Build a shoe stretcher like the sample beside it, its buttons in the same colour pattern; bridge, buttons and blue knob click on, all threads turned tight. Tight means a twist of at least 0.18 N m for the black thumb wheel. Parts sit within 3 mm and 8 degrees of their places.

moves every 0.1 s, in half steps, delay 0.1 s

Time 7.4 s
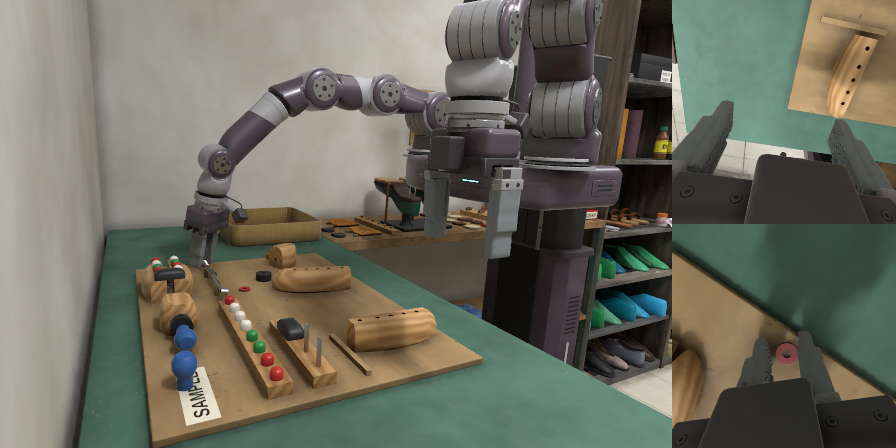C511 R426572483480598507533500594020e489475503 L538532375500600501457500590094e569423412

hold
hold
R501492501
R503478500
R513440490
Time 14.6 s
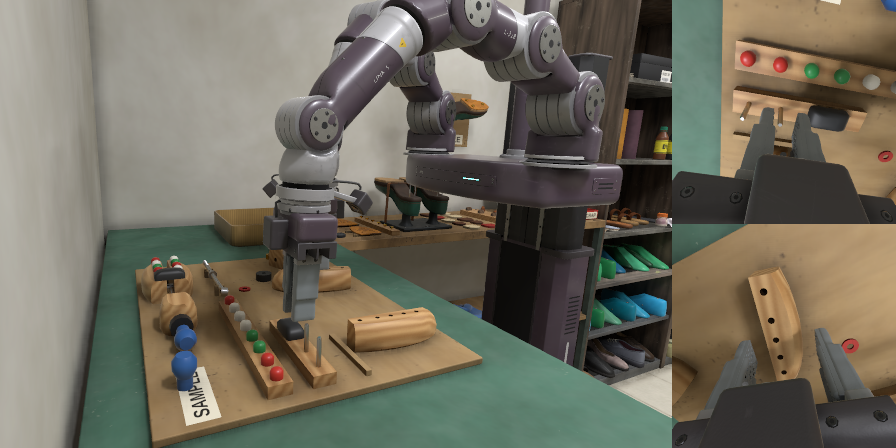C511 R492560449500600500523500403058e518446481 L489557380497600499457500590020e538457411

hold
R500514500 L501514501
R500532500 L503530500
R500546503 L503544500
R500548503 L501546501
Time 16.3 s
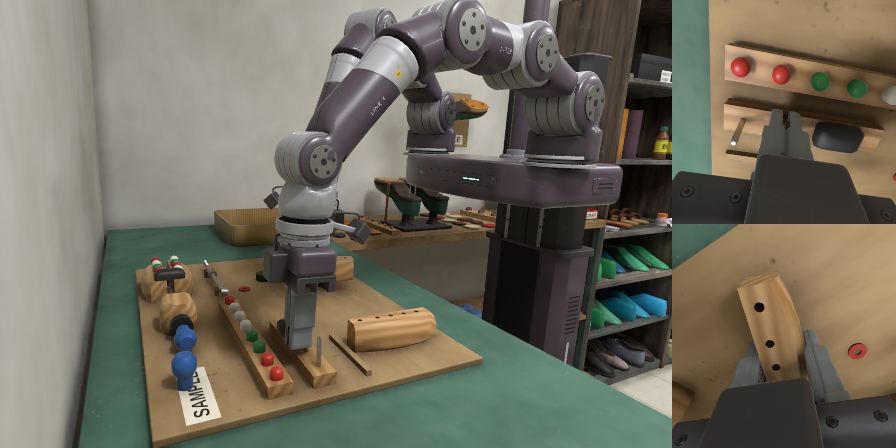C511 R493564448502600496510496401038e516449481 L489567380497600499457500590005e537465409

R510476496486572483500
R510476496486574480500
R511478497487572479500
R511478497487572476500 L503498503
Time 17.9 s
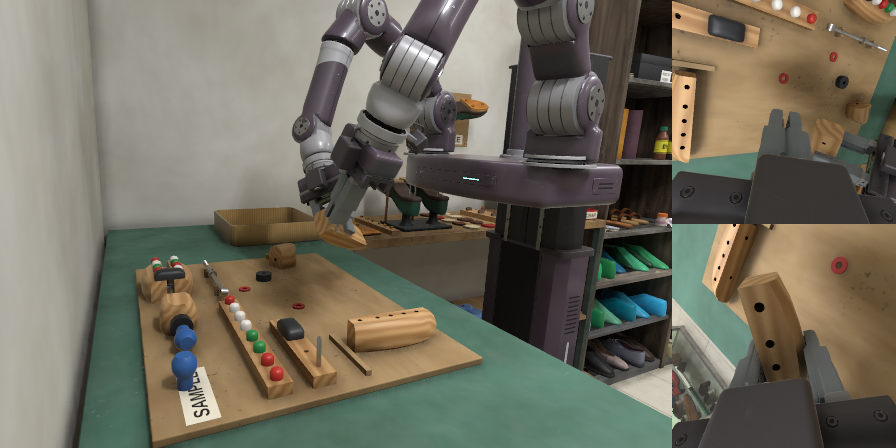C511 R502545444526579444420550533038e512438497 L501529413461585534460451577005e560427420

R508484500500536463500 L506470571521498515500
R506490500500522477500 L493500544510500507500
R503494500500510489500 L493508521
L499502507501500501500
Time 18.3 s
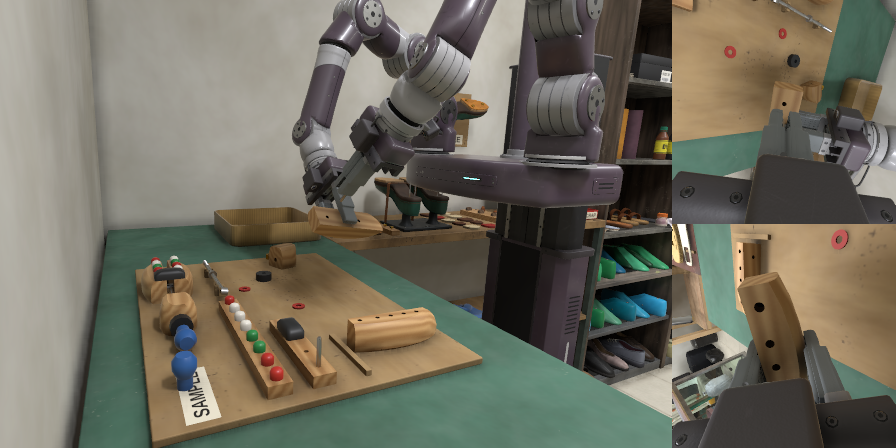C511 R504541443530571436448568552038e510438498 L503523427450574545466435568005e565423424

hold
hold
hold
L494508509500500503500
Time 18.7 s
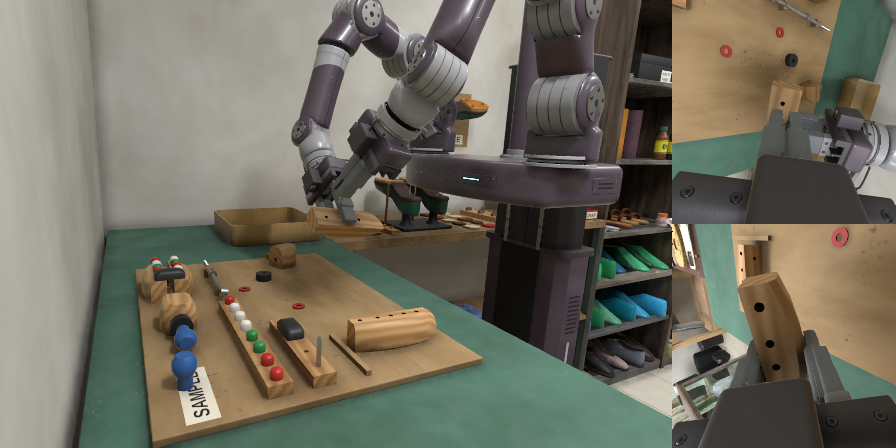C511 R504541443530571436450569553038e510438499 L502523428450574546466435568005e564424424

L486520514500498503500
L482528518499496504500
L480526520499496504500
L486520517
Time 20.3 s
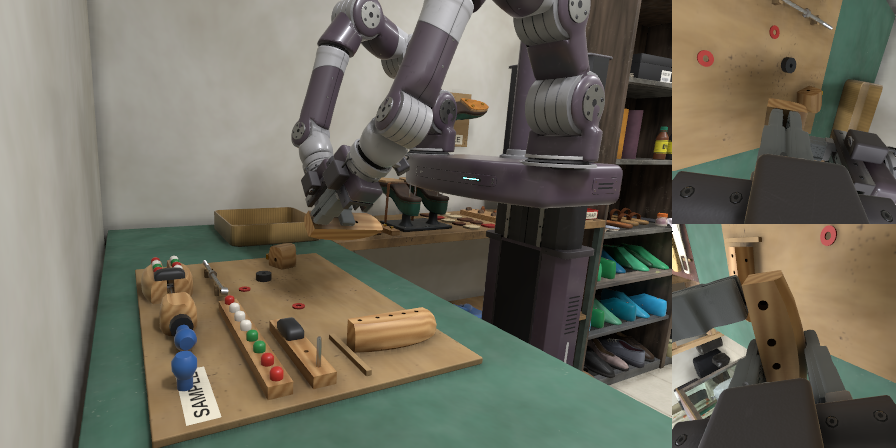C511 R503543444529573438452567556039e509438498 L493536436450571549468432566005e553435424

L496510510
L497508508499498501500
L503500503497496503500
L508490497494494503500
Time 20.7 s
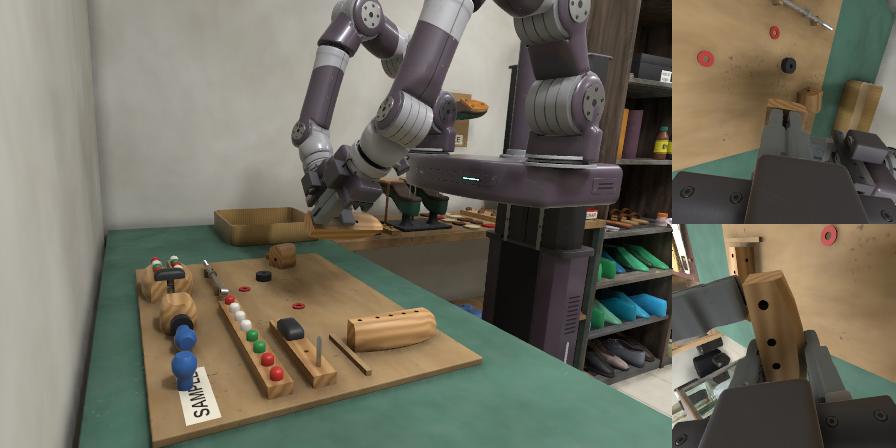C511 R503543444529572437452568556039e509438499 L493536436450571549468432566005e553435424

L513484493494494503500
L513484493494494503500
L508488497
hold
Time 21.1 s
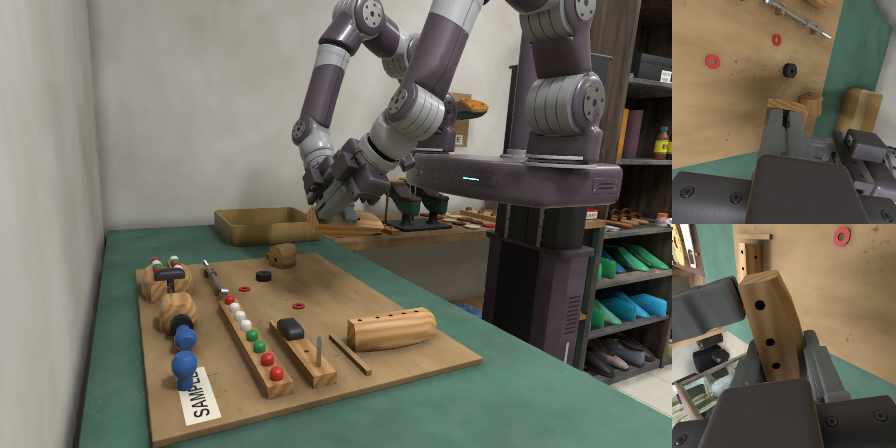C511 R504541443530571436449569552038e510438498 L495534435445572543467434568005e557432426

hold
L503500503501502499500
L501502504503502497511
L501502504501502499500
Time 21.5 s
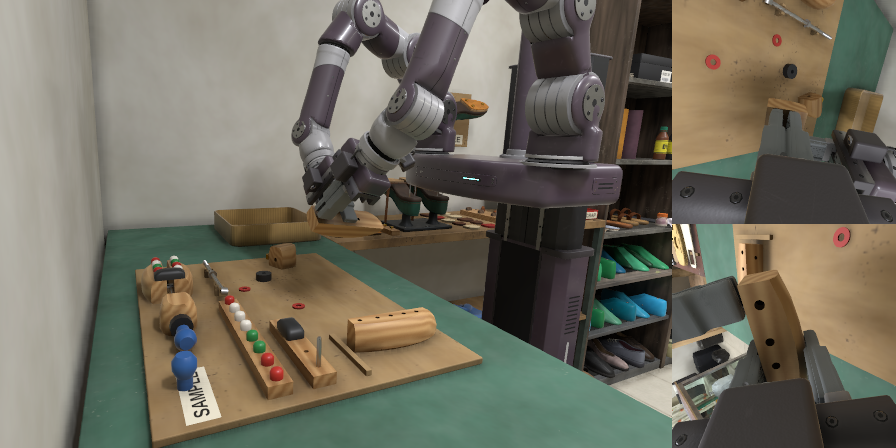C511 R504541443530571436450569552038e510438499 L495534435446572544467434567005e557431426

hold
hold
L503496500
L507488496
L513480490
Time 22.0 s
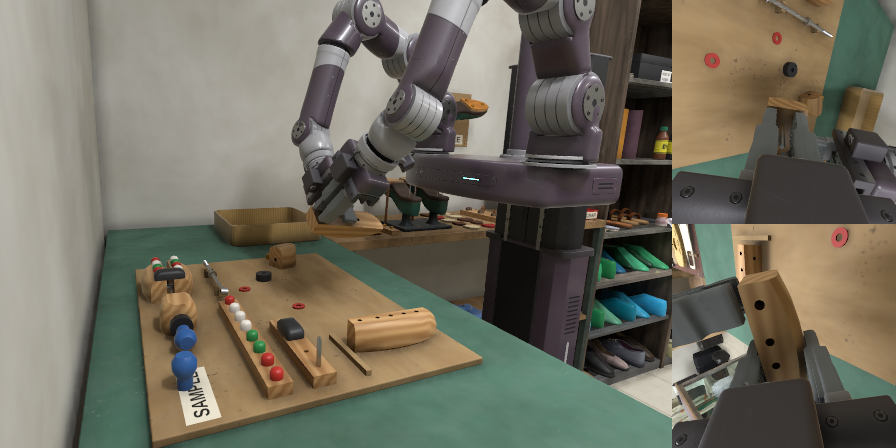C511 R504541443530571436450569553038e510438498 L495534435447572544467434567016e556432426

L520470483
L524466470499500499500
L518486439490502490500
L507516408480504480504
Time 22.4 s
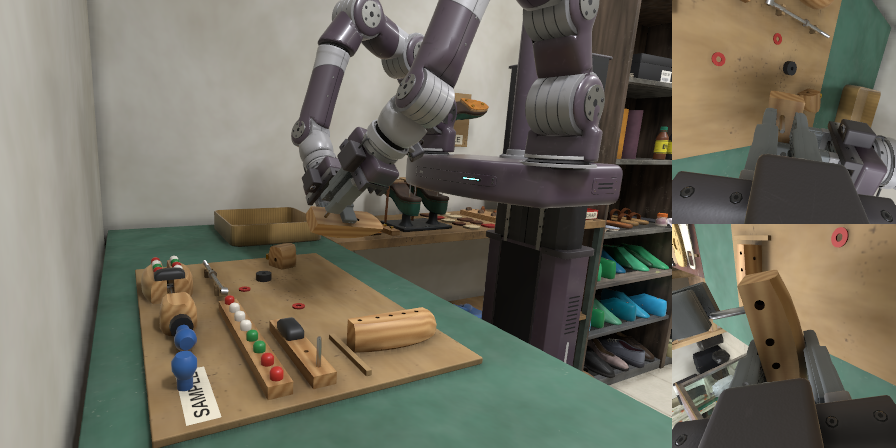C511 R504541443530571436450569553038e510438499 L498530432446572544467434567016e561428425

L495538391474504475500
L488550387469504472500
L487554388467504470500
L487554388467504470500
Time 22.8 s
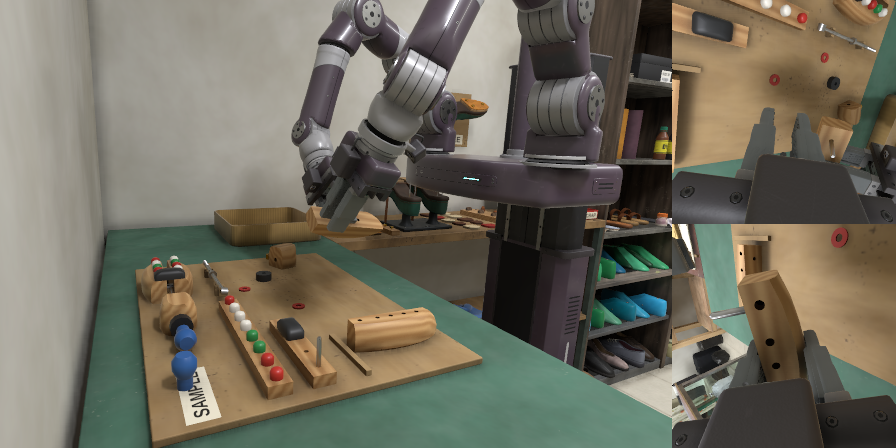C511 R504541443530571436450569553038e510438498 L498535410461586533460452578020e557431417

L488552387467504470500
L490552388467504470500
L488554393467504470500
L490552402470504473500
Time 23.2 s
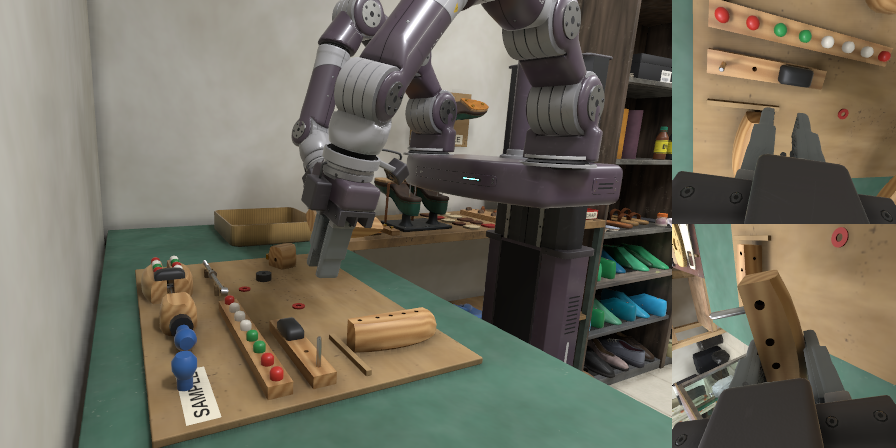C511 R504541443530571436450569553038e510438499 L496546386482597514456480587020e548444410

L494546432477504480500
L498534467487502490500
L499518490
hold
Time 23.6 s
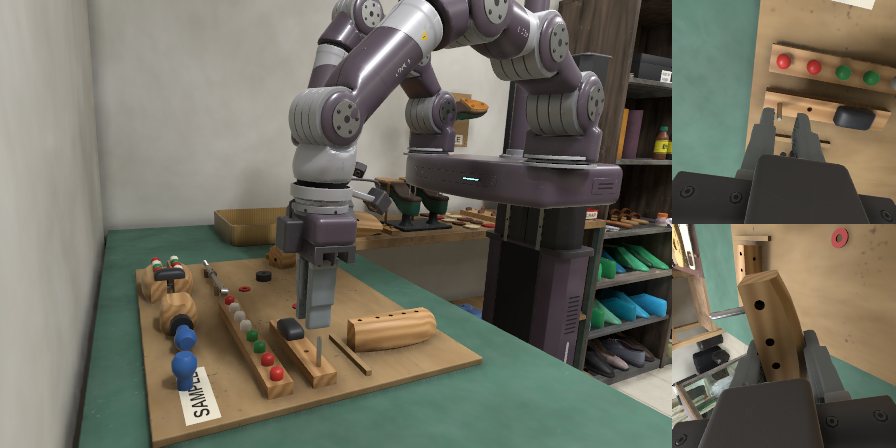C511 R504541443530571436450569553038e510438499 L494556371497600500457499590020e542458406

L501500501
hold
hold
hold
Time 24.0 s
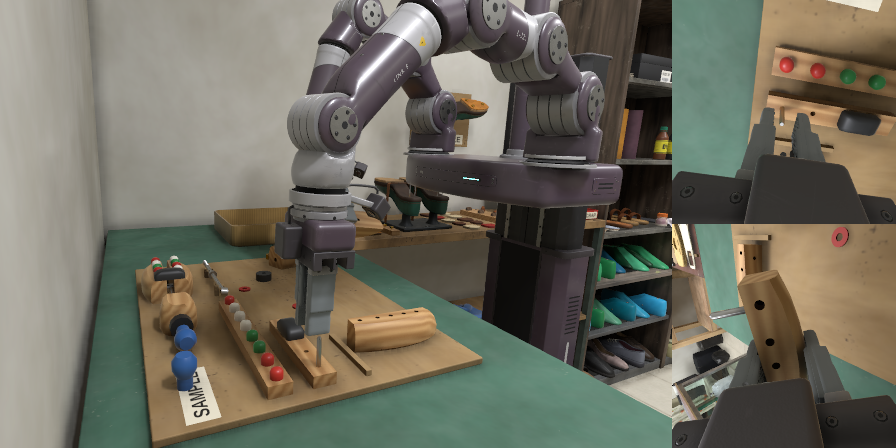C511 R504541443530571436450569553038e510438499 L494557371497600499457500590020e541459406

L500512503
L500530503
L500542503
L501544501
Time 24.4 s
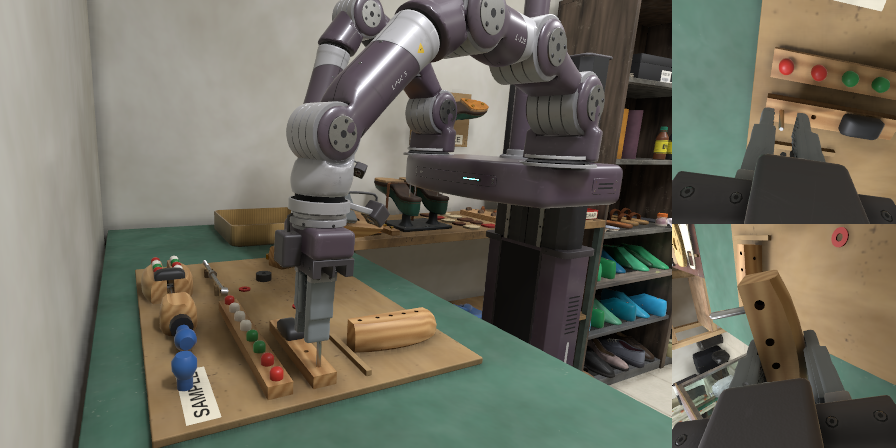C511 R504541443530571436450569553038e510438499 L494560371497600499457500590020e541461405

L501530501
L501514501500500500480
hold
hold
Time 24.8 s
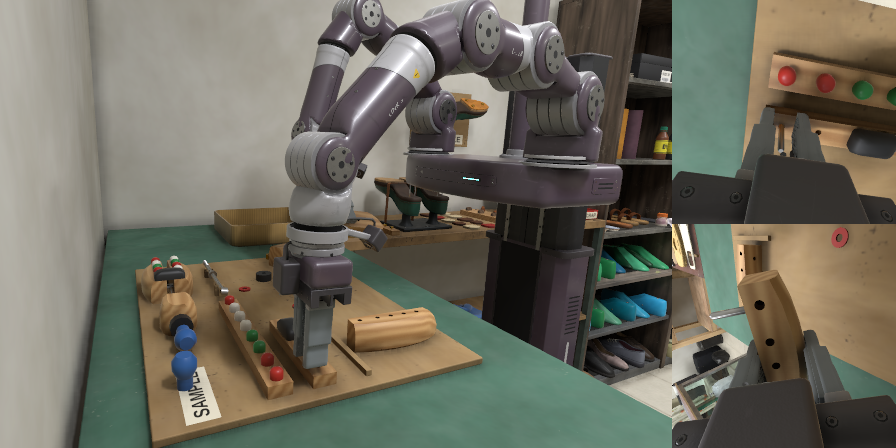C511 R504541443530571436450569553038e510438499 L494567371497600499457500590015e540467404

hold
L503498503
L503484503
L503464506500496500500
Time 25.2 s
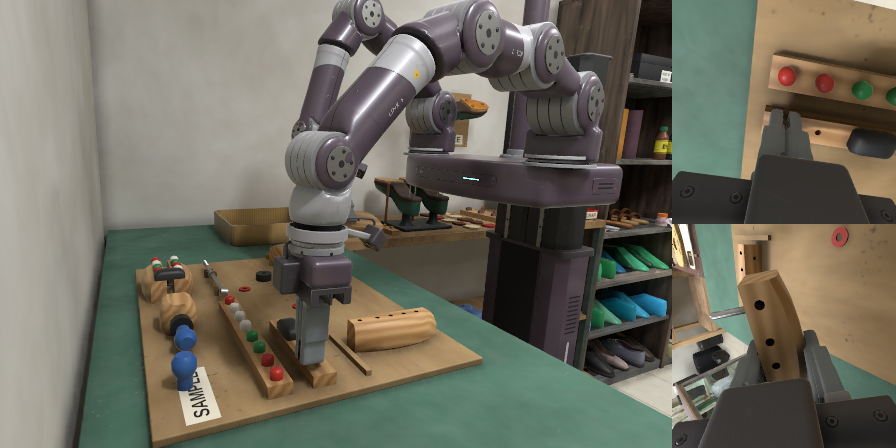C511 R504541443530571436450569553038e510438499 L493567371497600499457500590005e540467404

L509442517503480503500
L514432531509460506500
L521442544514442506500
L526460554518432507500
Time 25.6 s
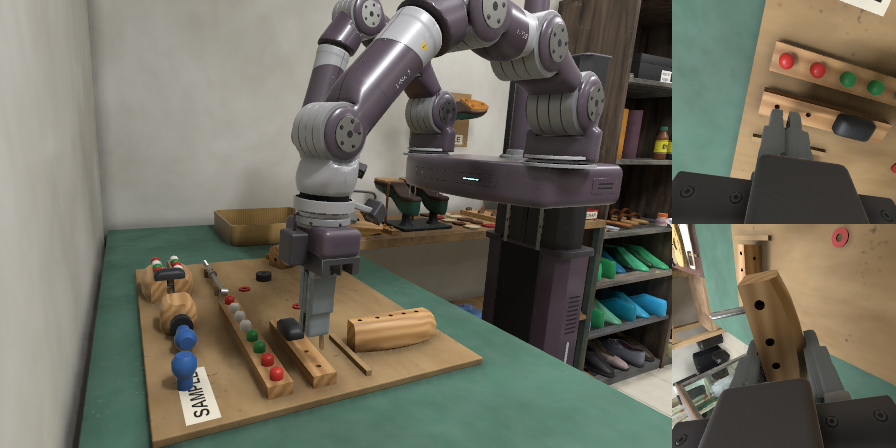C511 R504541443530571436450569553038e510438499 L495557373494600500444496583005e542456406

L526470556521428507500
L526472556524426504500
L526470556525424503500
L526470556527426501500
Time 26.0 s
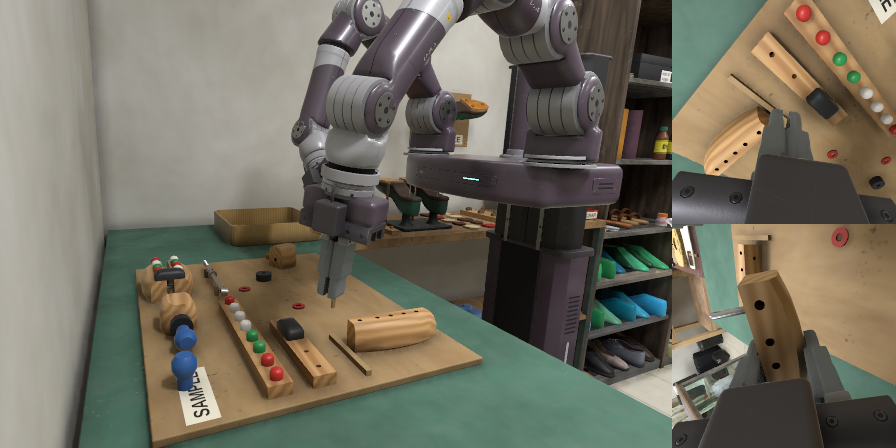C511 R504541443530571436450569553038e510438499 L499551383488599508414486549005e547445409

L527470558527426499500
L527470558528426497500
L527470558531428494500
L527470555533430493500
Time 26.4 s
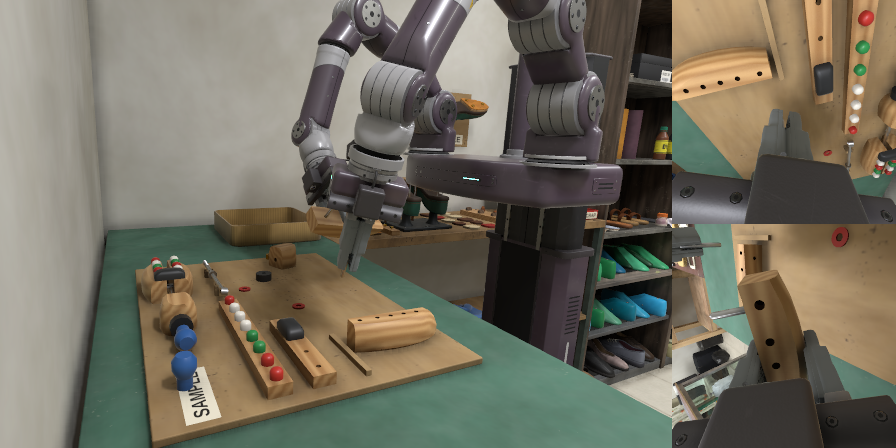C511 R504541443530571436450569553038e510438498 L505544396480596519402482488005e553436413

L527470555533430493500
L526470556534430491500
L527470558537430489500
L527470558538432487500
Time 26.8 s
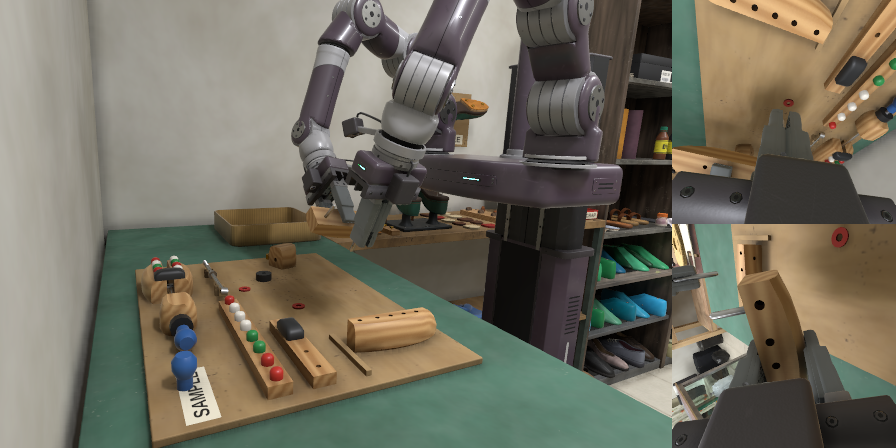C511 R504541443530571436450569553038e510438498 L510539406473592527418493443005e559429417

L526470556538434484500
L526470556540436483500
L526470556541436481500
L526468556541436481500
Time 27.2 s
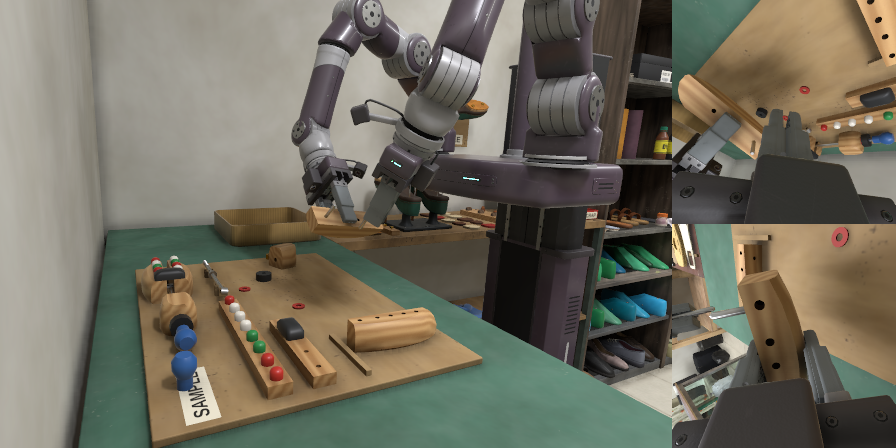C511 R504541443530571436450569553038e510438498 L516532419466586538461523411005e564423420

L527470558542438480500
L527472558544442479500
L521478558545446477500
L514486557542450477500
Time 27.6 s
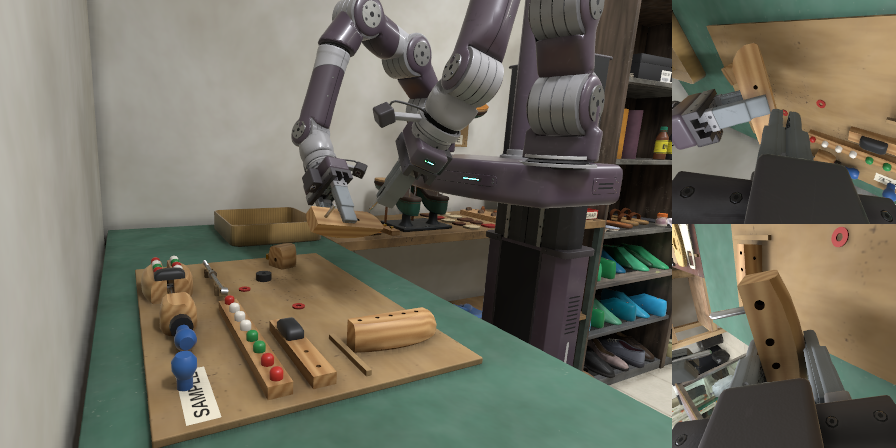C511 R504541443530571436450569553038e510438498 L520527430459580544502550413005e570418424

L503500545525470486500
L496512533511488494500
L496510518
L499502507
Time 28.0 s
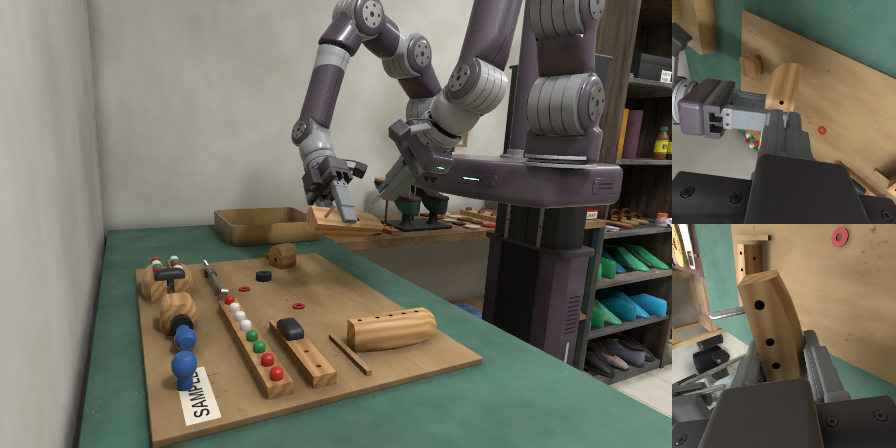C511 R504541443530571436450569553038e510438498 L522526441456574551534566433005e569419426

L501498501500500500500
hold
hold
L492510509500502497500
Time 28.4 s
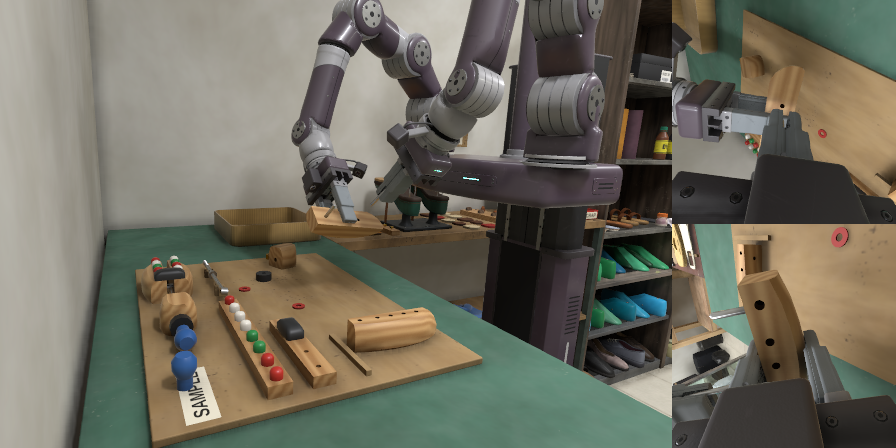C511 R504541443530571436450569553038e510438498 L522526441456574551534566434005e568419426

L484520516500506494500
L479526518501506493500
L479526518503506492500
L484522516
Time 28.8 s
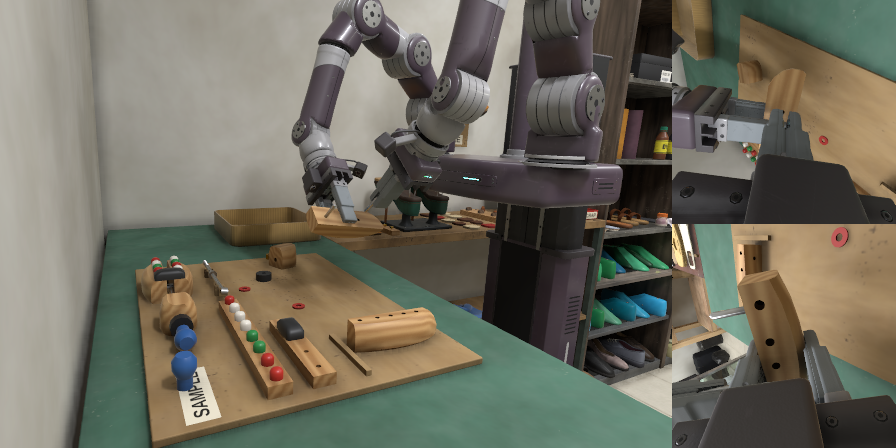C511 R504541443530571436450569553038e510438498 L519530443460575553534566433005e563422426

L492514511
L494514511
L492518514500498503500
L486522517
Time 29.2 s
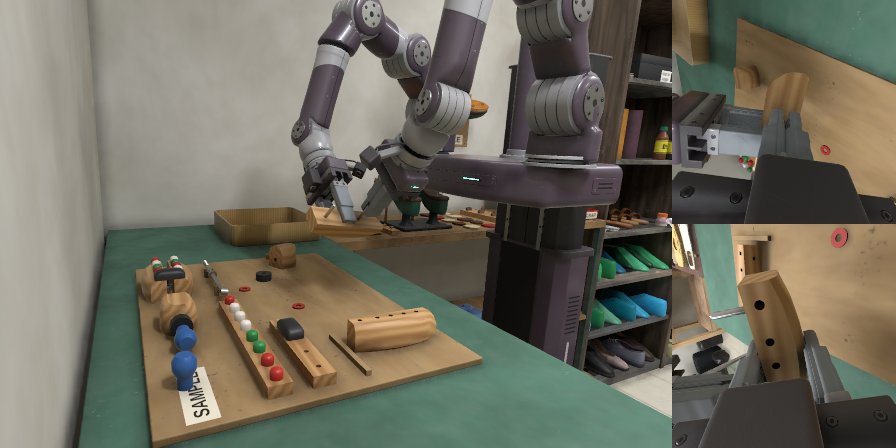C511 R504542444530571437450568553038e510438499 L516534446463575554535565433005e558425426

L484526518500500503500
L483526520500500503500
R508488494497502494500 L484526518
L487520516501500501500
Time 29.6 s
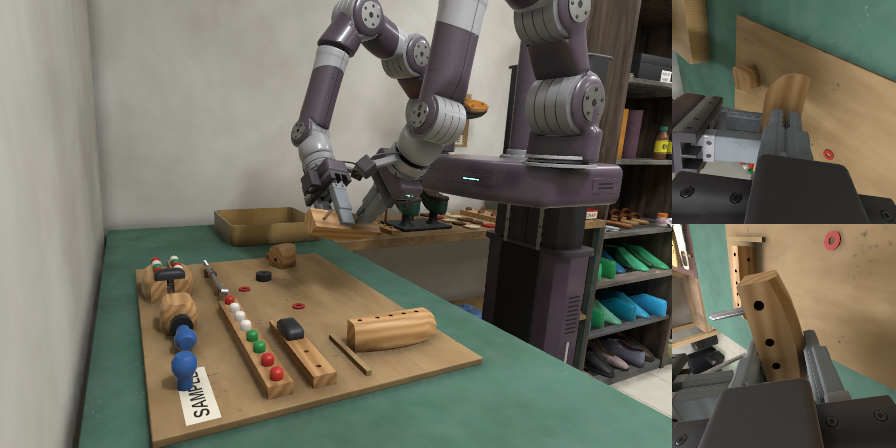C511 R503543444529572437448567553038e510438499 L514538448461575554534566433005e555428426

L492516514501500501500
hold
L494512511500500500500
hold
